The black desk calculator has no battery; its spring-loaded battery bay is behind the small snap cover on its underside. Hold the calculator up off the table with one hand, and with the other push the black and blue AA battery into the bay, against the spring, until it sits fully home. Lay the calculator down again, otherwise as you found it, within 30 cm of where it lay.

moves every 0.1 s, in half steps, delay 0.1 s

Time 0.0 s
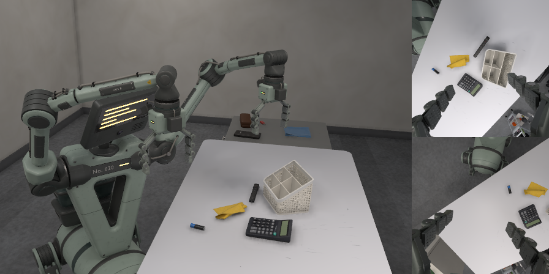C521 R481625511500600500582500558116e399588515 L559627593500600500582500558116e510594657

hold
L500502498500504500500
L501502494500512500500
L505506487500522500500
L504510481500534500500
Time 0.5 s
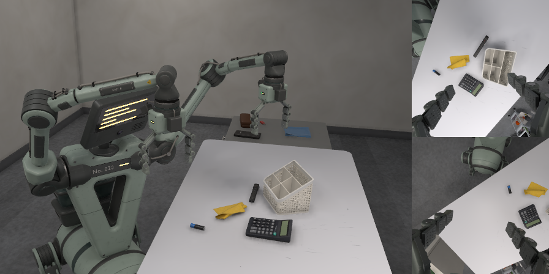C521 R481625511500600500582500558116e399588515 L559628592500600500585500552116e510594656

L505516475500546500500
L507522469500556500500
L510526463500562500500
L510530461500562500500
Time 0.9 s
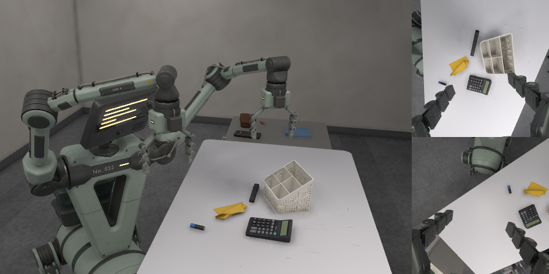C521 R481625511500600500582500558116e399588515 L560631587500600501597500523116e516597654

L510532459498560500500e524512479
L509536457498560500500
L509540455500562500500
L511544455500562500500
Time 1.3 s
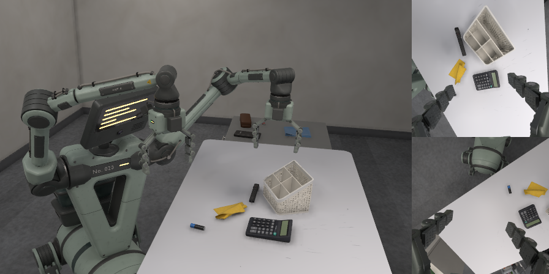C521 R481625511500600500582500558116e399588515 L563638578500600500597500475116e522600649

L511546455498562500500
L511548455498560500500
L509550455498560500500
L509550457498562500500
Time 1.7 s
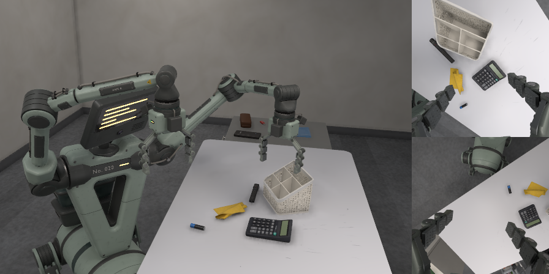C521 R481625511500600500582500558116e399588515 L565648567500600501574501433116e528604642

L510552459498562498500
L510552461498560498500
L508554463500562500500
L508554465500562500500
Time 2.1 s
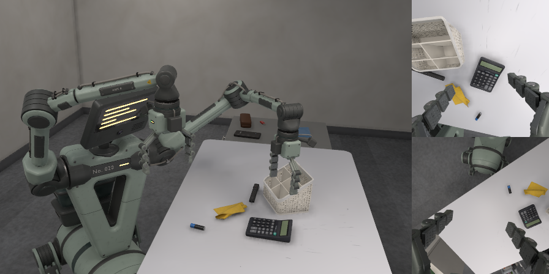C521 R481625511500600500582500558116e399588515 L568662557500600500529500404116e534609635

L508558467498558500500
L507562471498552500500
L505562475498540500500
L504560479498528500500
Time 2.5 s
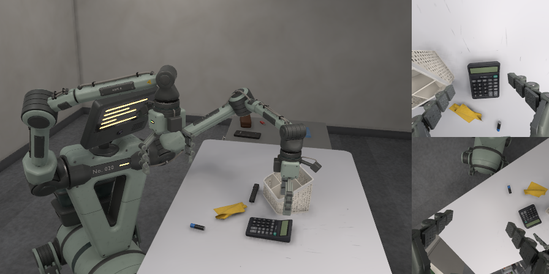C521 R481625511500600500582500558116e399588515 L569675550500600500486500401116e538614629

L505550487500518498500
L503538492
L500522496
hold
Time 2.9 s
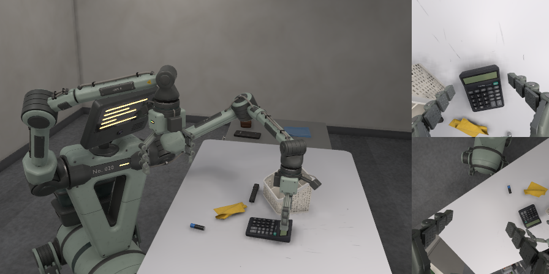C521 R481625511500600500582500558116e399588515 L570685547500600501475501403116e541618626

hold
hold
hold
L504512502
L508526503
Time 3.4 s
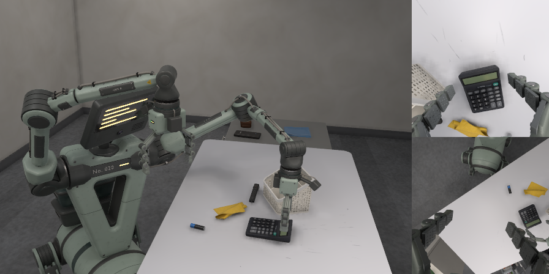C521 R481625511500600500582500558116e399588515 L570686547500600500475500403116e541618627

L506540503
L502544502e504508498
L500534500
L498520498
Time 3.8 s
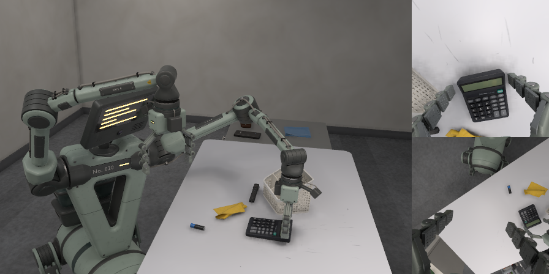C521 R481625511500600500582500558116e399588515 L571694548500600500475500403116e542620626

hold
L500502500
L500500500500500500460
L500500500500500500460
L500500500500500500460
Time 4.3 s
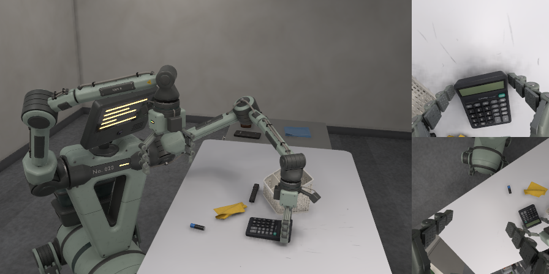C521 R481625511500600500582500558116e399588515 L571696547500600500475500403116e542621626

hold
hold
L500500500500500500460
L500500500500500500490
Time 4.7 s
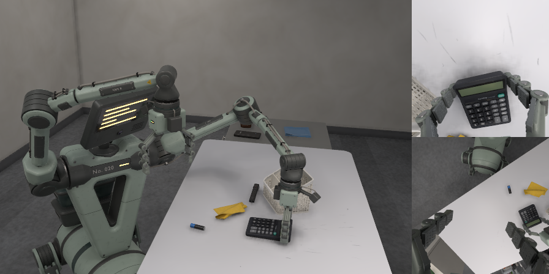C521 R481625511500600500582500558116e399588515 L571696547500600500475500403104e542621626

L500500500500500500490
L500500500500500500490
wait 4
R500498502504500496491 L498488500
R500496504509500491482 L494470501498498502500
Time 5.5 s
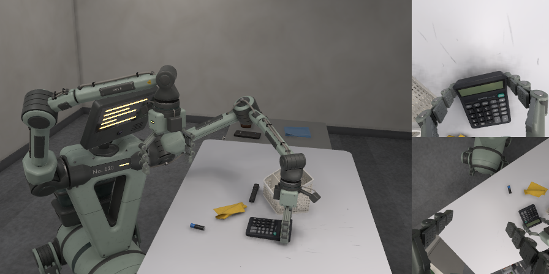C521 R481625511500600500582500558116e399588515 L571696547500600500475500403103e542621626

R503492506517500486500 L484448502492490505500
R505488510524500479474 L476430505485482508500
R505482513529502475500e460526450 L466414506477474515500
R504476516533502470487e459542436 L458402505472466521500
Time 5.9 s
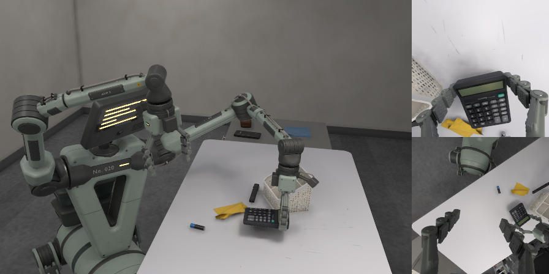C521 R482623512511599512581484557093e395590510 L568686548498600494483493402103e541619632

R506472517535500468500e462554430 L452400505469462526500
R508470519535500468487e467560433 L446400506467462530500
R508466521535500470500e473562439 L442398506467462534500
R506466521537500470491e478568442 L440398507468464538500
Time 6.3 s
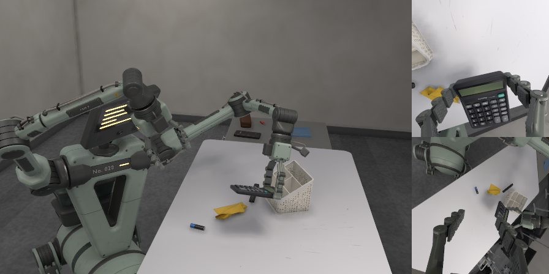C521 R483616517535585539572448546071e386601496 L556661549484592464518467408103e538622648

R508464521537500468500e480572446 L436398507470466539500
R509464523535500468500e487576451 L435398509470468541500
R509462525535500470500e493578456 L435398509471472543500
R509464525537500470500e498584460 L433400509473476545500
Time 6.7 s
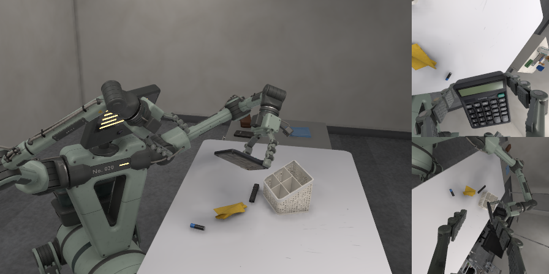C521 R485609522551564557559425531066e382616484 L543641551474576440549457424103e536630661

R511464525537500468500e502584466 L431402510473476547500
R511464527537500468500e511588471 L431402510473478549500
R511464529535500470500e519590476 L431404512473482551500
R511466529535498470500e524592481 L431408512474484553500
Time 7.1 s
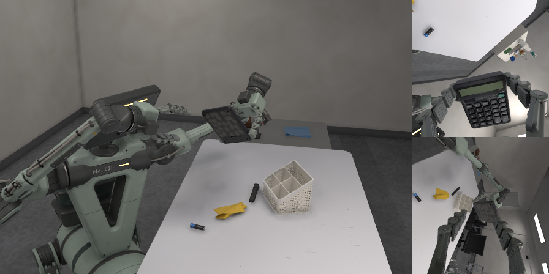C521 R487600528564528572536407504066e383635476 L526616553464546419579468447103e536639668

R510468533537498468500e523586487 L431412512474488557500
R512472533537500468500e521576494 L433418511474492557500
R514476537535500470500 L435428511476494559500
R516480538533498472500e549584507 L439436511476498559500e504528502
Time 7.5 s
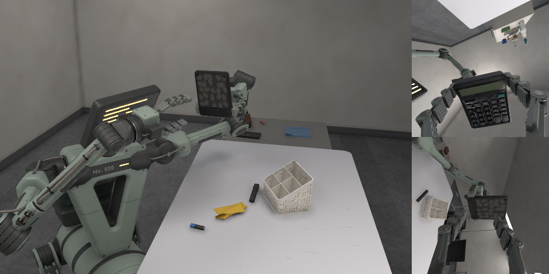C521 R490592535566492574514404477066e388653473 L511597555460512409591496459103e536649670

R516486536527498475500e554574512 L449450512480502553500e506540497
R514492535520500482500e538550512 L451454509480504553500e507544493
R509494529513500489500e525526507 L467474508486502534500
R508498519e515512506 L484488504492502519500e502516498
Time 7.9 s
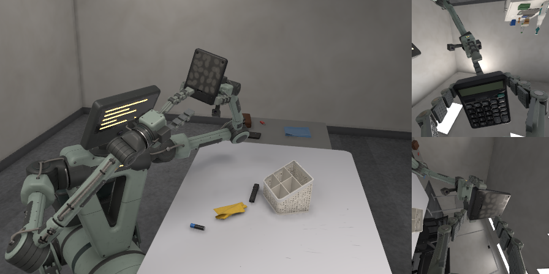C521 R492590542563469571499408460066e397668475 L500587557460486409588522458103e537657670

R505502511502500498500e508502503 Le500502502
hold
L500500500500500500500
hold
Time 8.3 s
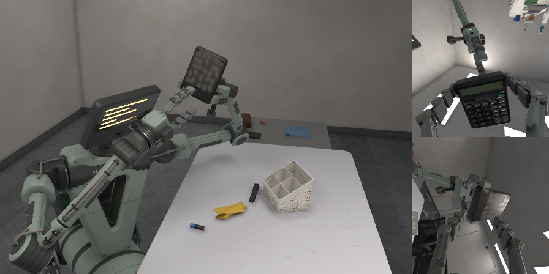C521 R493589545562465570497410457066e399669476 L498585557461479410585528456103e537659670

hold
R506500517503500508500
R512502537503498512500
R513504541501498508500
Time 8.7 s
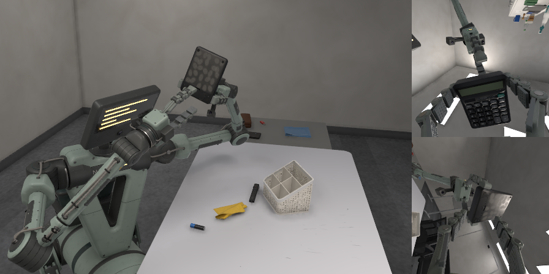C521 R494589548563466570500410456066e398667475 L498585557461479410585528456103e537659670

R514508533
R511506525
R508504519
R506504515
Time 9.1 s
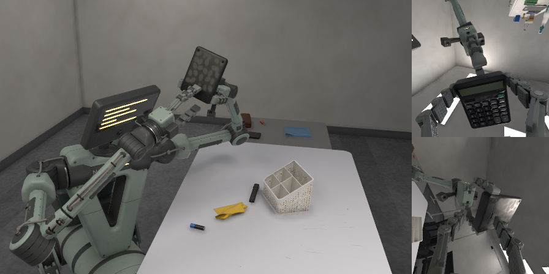C521 R497591555563467570502410456066e400662476 L498585557461479410585528456103e537659670

R506506515
R504506514
R504510516
R501514512
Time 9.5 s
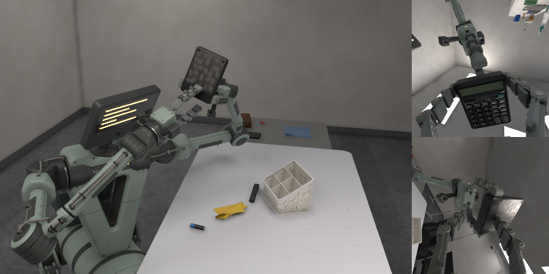C521 R498591557564466569502411455067e401662476 L499586558461479410585528456104e537660670

R497518510 L498498496
R492524503
R488532499
R484524484
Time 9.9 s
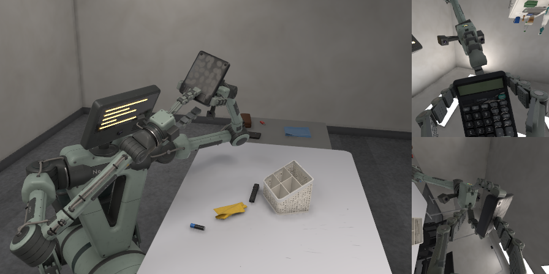C521 R497593557564466569501411455068e400663476 L498587557460481410585528456104e537660670

R481514470
R483500470
R492492481
R506476495
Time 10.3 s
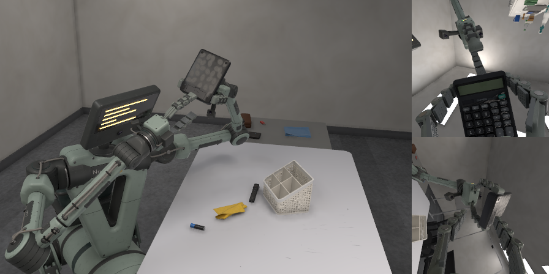C521 R494596552563467570502410456066e397668475 L498585557461479410586528456103e537659670

R517462504496498502500
R519472512485496506500
R516490514477494509500
R505502506475492513500e506446503
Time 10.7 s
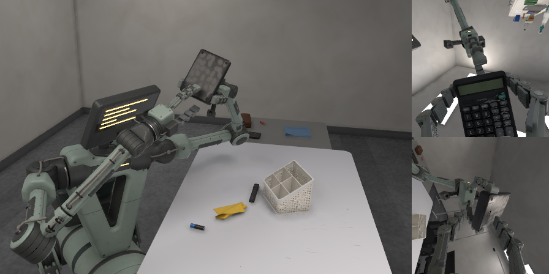C521 R497590553563475574506407464066e401661476 L498585557461479410585528456103e537659670

R495506494476492517500
R488506483478492519500
R486506479480494516500
R486506481483496512500
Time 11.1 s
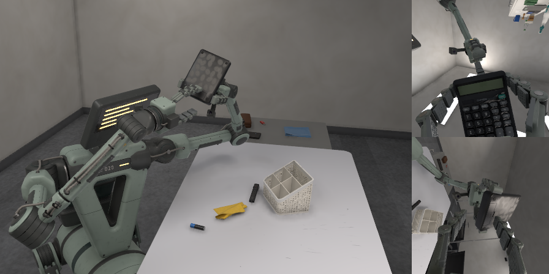C521 R495591551559497581520404482066e401651476 L498585557461479410586528456103e537659670

R486510485487496507500
R489514489
R491516491498500502500
R491520495
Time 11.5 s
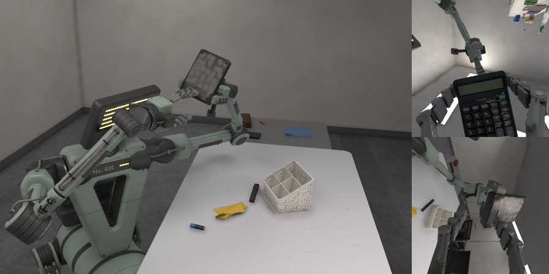C521 R493594548557506582524404490066e399647476 L498585557461479410585528456103e537659670

R489518493
R488506481
R487494471
R492494479
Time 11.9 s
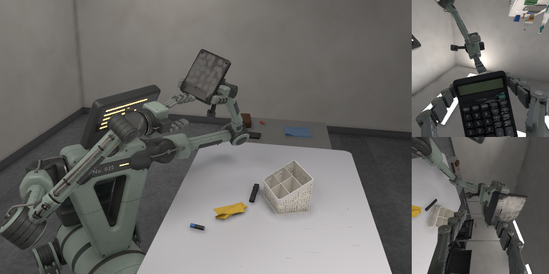C521 R491596546558506581525404490066e396650475 L498585557461479410585528456103e537659670

hold
hold
hold
R511484511504500496500
R522468522507500491500
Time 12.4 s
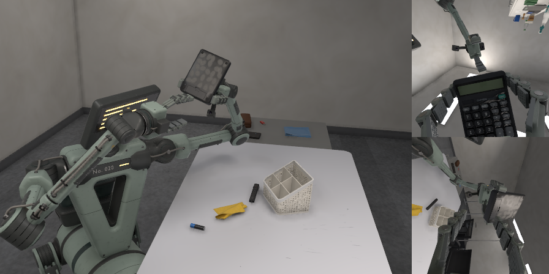C521 R490595543558506582525404490066e396651475 L498585557461479410585528456103e537659670

R525462525507502489500
R523466524505502489500
R517488528
R513510529
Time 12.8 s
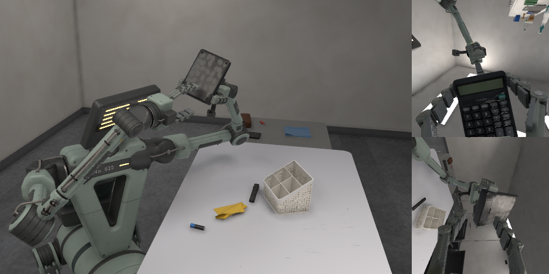C521 R494588548558498581518403485066e402649477 L498585557461479410586528456103e537659670

R507514523
R504510518502500500500
R504510514
R503508510
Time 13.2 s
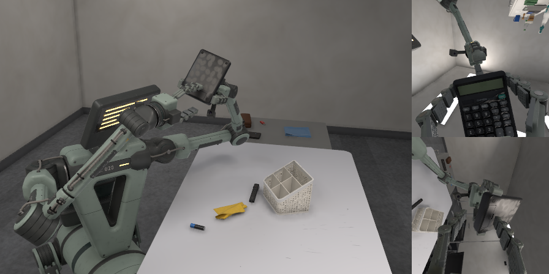C521 R496590554558497581517403485066e404649477 L498585557461479410585528456103e537659670

R501510506e494496499
R498512504e490496497
R496514500e492502497
R494516501e494510497
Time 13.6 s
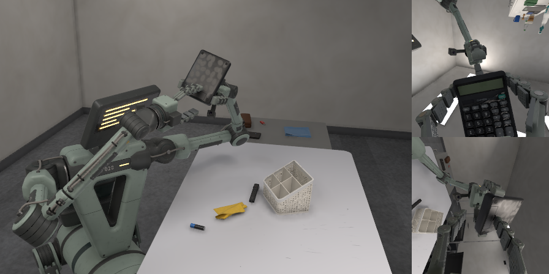C521 R497591555559496581517403483067e403650477 L498586558461480410585528456103e537660670

R496512500
R498510500
hold
hold
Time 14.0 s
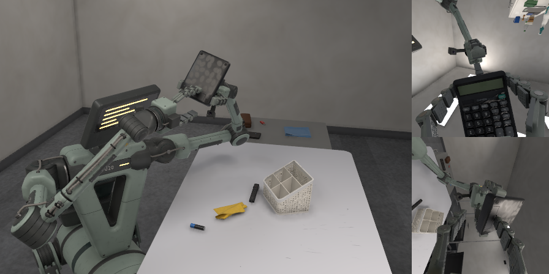C521 R496592554559496581517403483068e402651477 L498586557460480410585528456103e537660670

hold
R494516501
R492522497
R489524495
R491522493
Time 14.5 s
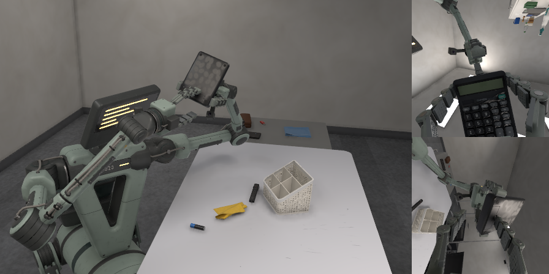C521 R495593554559496581516403483068e401652476 L497587557460481410585528456103e537659670

R488512483
R485502471
R486498467
R489496473
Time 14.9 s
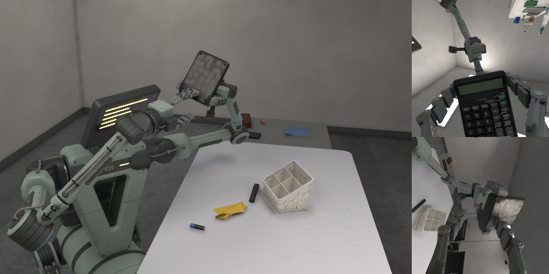C521 R494594550558497581518403484066e400652476 L498585557461480410586528456103e537658670

hold
hold
R500498500
hold
hold
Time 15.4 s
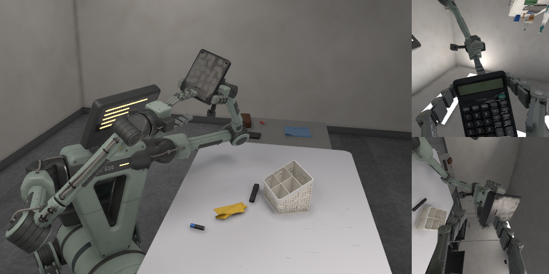C521 R493593548558497581517403484066e399653476 L498585558461479410585528456103e537659670

hold
R509486511
R518476520
R519482524
R512494521
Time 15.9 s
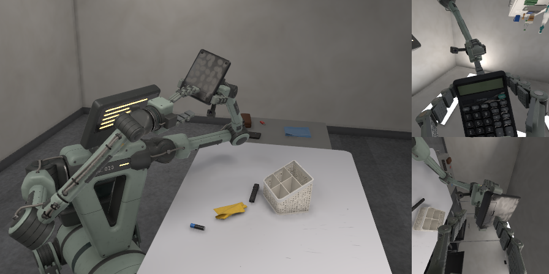C521 R494591550558497581517403484066e402650477 L498585557461479410586528456103e537659670

R508502517
R506508517
R504508514
R503508510
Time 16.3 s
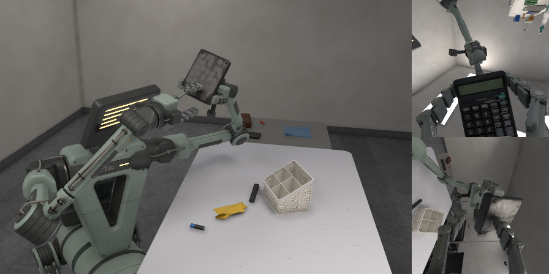C521 R497590554558497581517403485066e404649477 L498585557461479410585528456103e537659670

R501510508498500500500
R499512506
R499514506
R496516504
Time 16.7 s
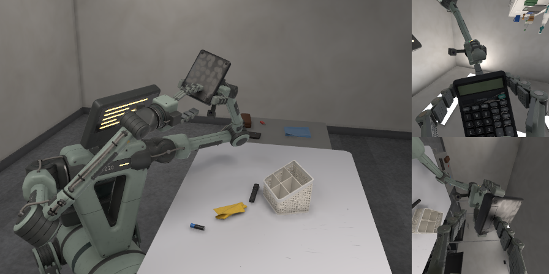C521 R497591555559496581516403483068e404650477 L498586558461479410585528456103e537660670

R494520503
R492524501
R492526497
R489526495
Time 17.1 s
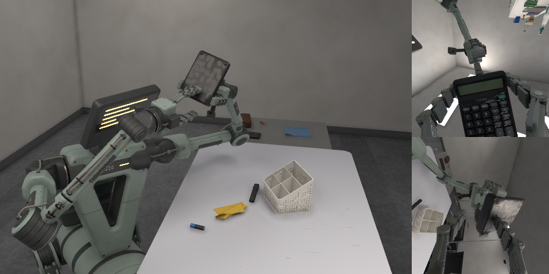C521 R496593554559495581516403483068e402652477 L498587557460481410585528456103e537660670

hold
hold
R496518500496498502507
hold
hold
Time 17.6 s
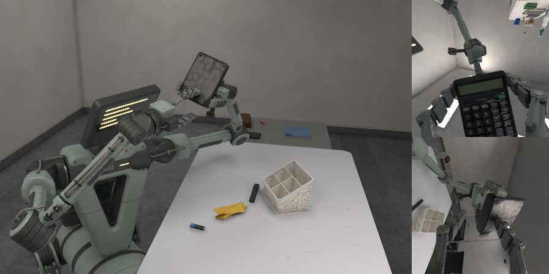C521 R495594554559495581516403482069e401653476 L497588557460482410585528456103e537659670

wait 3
R494516497487496507500
R491514493481494512500
R491514491479494512500e494466503
R491514491481494512500e492466503
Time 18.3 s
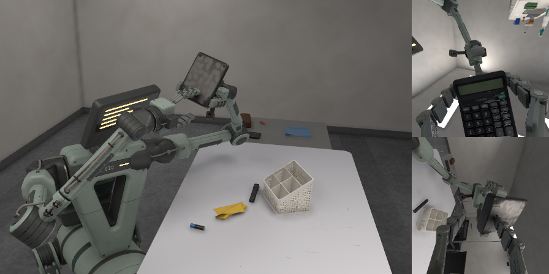C521 R495594553558503582521403488069e402649477 L497588557460482410585528456103e537659670

R493514493e498484502
hold
hold
hold
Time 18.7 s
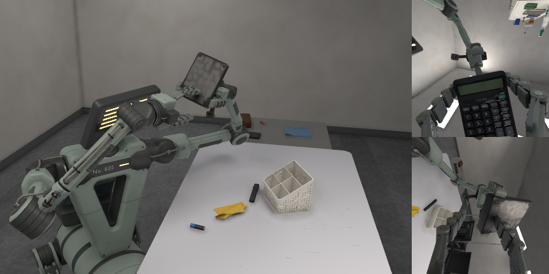C521 R494594552556511582525403495069e402644477 L497588557460482410585528456103e537659670

R494516497
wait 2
R490506483490496505500
R485500471487496507500
R484496468
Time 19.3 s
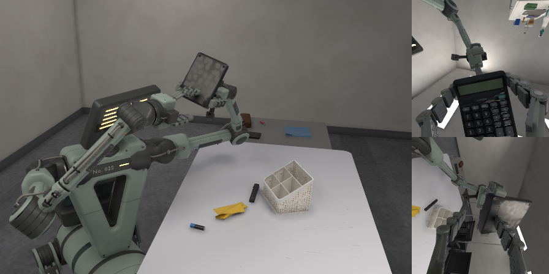C521 R494593552555513583526404498068e402643478 L497588556460482410585528456103e537658670

R489490473
R496492486
hold
hold
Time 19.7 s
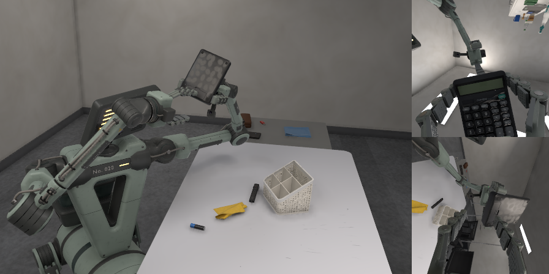C521 R492592546554517582528404501066e401642478 L498585558461479410585528456103e537659670

hold
R512490515508502495500
R523480528517504488500
R524486532522506483500
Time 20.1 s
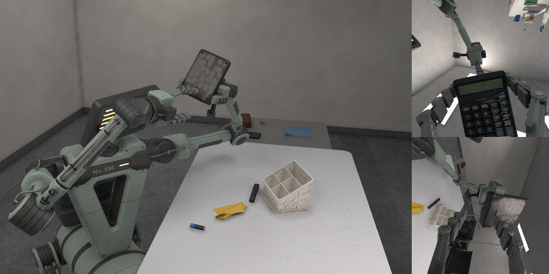C521 R493591548555512582526403497066e401642478 L498585557461479410585528456103e537659670

R517498528521506486500
R510506521513504491500
R506508517
R503508512
